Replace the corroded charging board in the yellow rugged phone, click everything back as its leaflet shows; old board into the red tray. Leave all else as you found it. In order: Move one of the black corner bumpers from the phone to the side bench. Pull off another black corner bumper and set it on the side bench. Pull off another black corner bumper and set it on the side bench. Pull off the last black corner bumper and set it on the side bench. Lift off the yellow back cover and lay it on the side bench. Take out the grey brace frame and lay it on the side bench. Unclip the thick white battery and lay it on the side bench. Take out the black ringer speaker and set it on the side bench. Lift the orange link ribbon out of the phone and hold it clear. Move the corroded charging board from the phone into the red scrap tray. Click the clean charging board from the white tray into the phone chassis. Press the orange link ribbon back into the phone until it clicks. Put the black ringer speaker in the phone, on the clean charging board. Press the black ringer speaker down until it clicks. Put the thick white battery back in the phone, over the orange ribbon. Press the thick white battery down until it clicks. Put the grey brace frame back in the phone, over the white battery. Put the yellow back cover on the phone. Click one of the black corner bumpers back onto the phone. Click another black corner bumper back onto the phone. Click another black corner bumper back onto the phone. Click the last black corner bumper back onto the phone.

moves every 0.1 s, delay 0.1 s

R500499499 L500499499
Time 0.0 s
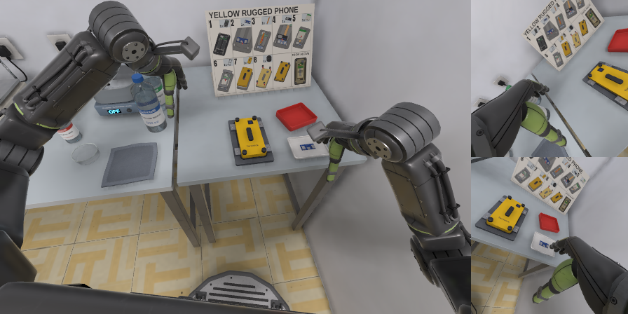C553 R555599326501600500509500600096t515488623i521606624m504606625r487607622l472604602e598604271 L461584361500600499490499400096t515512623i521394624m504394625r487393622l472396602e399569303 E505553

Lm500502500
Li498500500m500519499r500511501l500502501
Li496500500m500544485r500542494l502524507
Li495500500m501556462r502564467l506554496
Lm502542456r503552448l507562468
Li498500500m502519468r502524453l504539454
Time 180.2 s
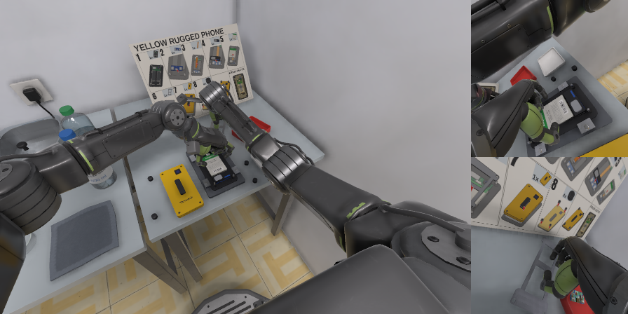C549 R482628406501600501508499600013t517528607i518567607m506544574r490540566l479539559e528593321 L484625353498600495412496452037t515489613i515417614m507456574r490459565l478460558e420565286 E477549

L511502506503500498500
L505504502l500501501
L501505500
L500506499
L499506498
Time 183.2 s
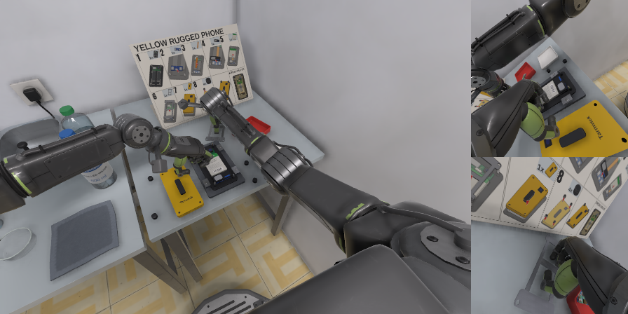C549 R482633406500600502508498600012t517528606i518567607m506544574r490540566l479539559e528594320 L468623341502600500414501450018t517477606i517432608m507456574r490460566l478461559e400563275 E477549

L475506480500499500500t501496499i501504499m500500499r500500499l501500499
Rt501499501 L484509487t501499500i500498500m500500501r500500501l500500501
Rt501499501 L491511492
L497507496
Ri500500502
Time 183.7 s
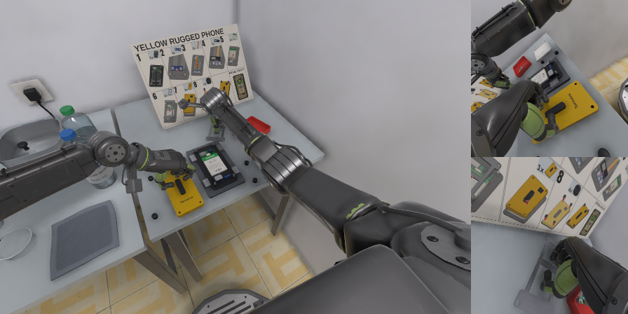C549 R482633407500600502508498600013t517527606i517566607m506544574r490540566l479539559e528594321 L458627333502600500414502449015t518474606i517432607m506456574r490460566l479461560e390566265 E477549

R501502498499501499500
hold
Ri499501501
Rt500505500i500495501
R501501498i500495500
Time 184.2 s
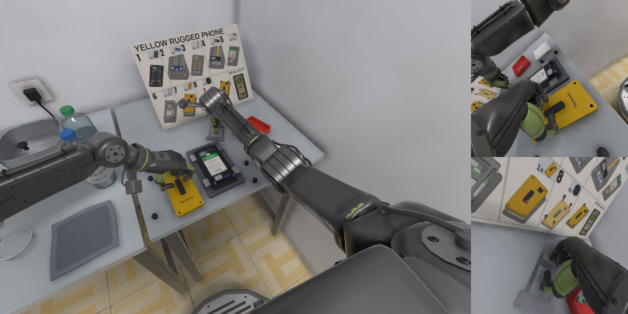C549 R482633407501600501509498600013t518527607i517566608m506544574r490540566l479539559e527593321 L458627333502600500414502449015t518474606i517432607m506456574r490460566l479461560e389566265 E477549

R501500498
Rt500503500i501495500
Ri501495500
Rt500502500
Rt500502500i500495500
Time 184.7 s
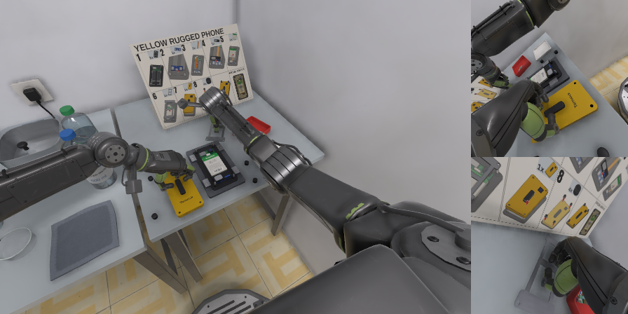C549 R482633406501600501509499600003t518533607i519558608m506544574r490540566l479539559e527593320 L458627333502600500414502449015t518474606i517432607m506456574r490460566l479461560e390566265 E477549

Rt500499500i500499500
R501500498t500501498i500497498m501500499r500501499l500500499
Rt501504497i501496497m501500497r500500497l501500497
hold
Rt500505498i501495498m500500497r500500497
Rt500504498m500500497r500500497l501501497
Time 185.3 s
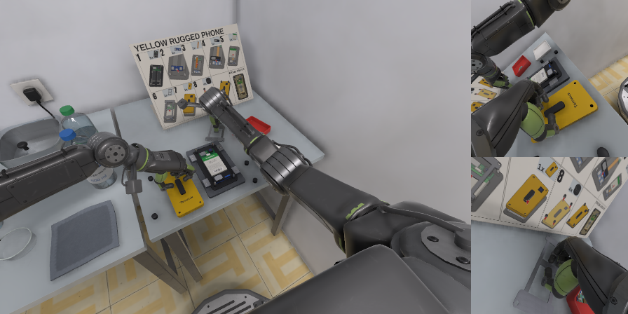C549 R482633406501600501509499600003t518533606i519558607m507544571r490540563l479539557e528593320 L458627333502600500414502449015t518474606i517432607m506456574r490460566l479461560e390566265 E477549

Rm500500497
Rm500500497r500500497
Rm500500497r500500497l500500498
R501498499
R501497499m500500497r500501498l500500498
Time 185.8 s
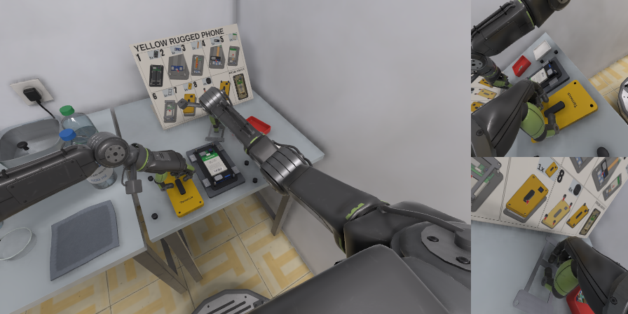C549 R482633406501600501509499600003t518533607i519558608m507544567r491540559l479540553e528593320 L458627333502600500414502449015t518474606i517432607m506456574r490460566l479461560e390566265 E477549

R501496499
R500494499
R500488499m500501498r499501499l500501499
R500482498 L500499499
R500476493500497500500e508497503
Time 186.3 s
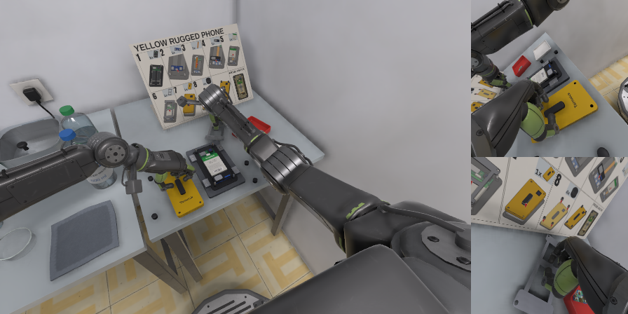C549 R482629406501600501509499600003t518533607i519558608m507544563r490541557l479540552e528593321 L458627333502600500414502449015t518474606i517432607m506456574r490460566l479461560e390566265 E477549

R500474486500493500500r500501499l500501499
R500479473500490501500
R500487461500487501500
R501494454499485500500
R500497452499485500500
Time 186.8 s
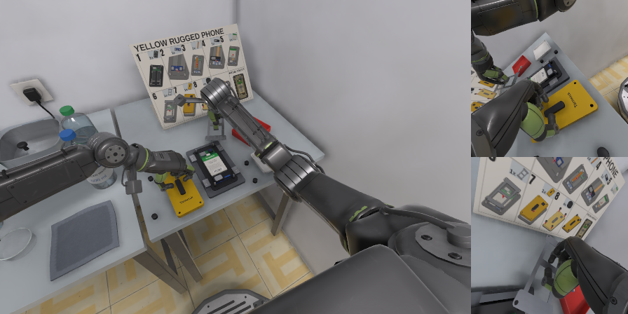C549 R482620393501600502491498600003t518533607i519558608m507545563r490542556l478542551e536599319 L458628333502600500414502449015t518474606i517432607m506456574r490460566l479461560e389566265 E477549

R499498452499485500500
R499499451499484500500
R500499453499485500500
R500499456499486500500
R499501462499488500500e515509490
